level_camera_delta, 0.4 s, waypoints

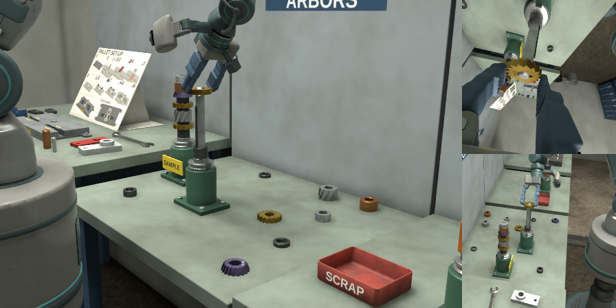R -99 170 1261, -46 76 46, -78 -9 -62, 57. Base. Camera 473, 0 26 97, 100 0 0

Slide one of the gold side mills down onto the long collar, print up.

R499569499500500500490 B500500500
